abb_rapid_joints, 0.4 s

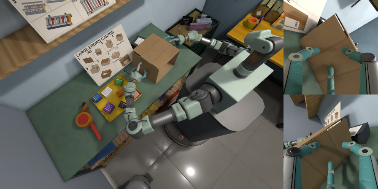R joints 39 35 -42 92 -67 41 -111, 577 -48 937, 35 94 0, 47 -18 -87, 69, tips 0 -42 146, 36 21 146, -37 22 146. L joints 48 74 -66 106 -24 25 -105, 526 261 931, 58 -78 -23, 5 -24 97, 68, tips 0 42 146, 37 -21 146, -37 -21 146. Torso joints 307. Base. Camera 10 579 1782, 35 -21 -91, -60 -80 -5
T_ROB_R: MoveAbsJ [39.1,35.3,-42.0,92.4,-66.5,41.4,-111.4], vmax, fine, tool0;
T_ROB_R: g_MoveTo 68.9;
T_ROB_R: Set_thumb [0.0,-42.3,146.4];
T_ROB_R: Set_index [36.3,21.2,146.4];
T_ROB_R: Set_middle [-37.1,21.6,146.1];
T_ROB_L: MoveAbsJ [47.7,74.3,-65.8,106.3,-23.9,25.0,-105.2], vmax, fine, tool0;
T_ROB_L: g_MoveTo 68.4;
T_ROB_L: Set_thumb [0.0,42.1,146.4];
T_ROB_L: Set_index [36.6,-20.9,146.3];
T_ROB_L: Set_middle [-36.5,-21.4,146.3];
Set_torso [307.3];
Set_base [0.0,0.0,0.0];

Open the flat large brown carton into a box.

T_ROB_R: MoveAbsJ [40.9,35.9,-45.2,95.4,-68.9,36.6,-103.0], vmax, fine, tool0;
T_ROB_R: g_MoveTo 68.7;
T_ROB_R: Set_thumb [0.0,-42.7,146.4];
T_ROB_R: Set_index [36.8,21.2,146.3];
T_ROB_R: Set_middle [-37.3,21.5,146.0];
T_ROB_L: MoveAbsJ [53.3,73.5,-70.3,107.0,-27.7,24.2,-98.1], vmax, fine, tool0;
T_ROB_L: g_MoveTo 68.2;
T_ROB_L: Set_index [36.4,-20.7,146.2];
T_ROB_L: Set_middle [-36.3,-21.4,146.2];
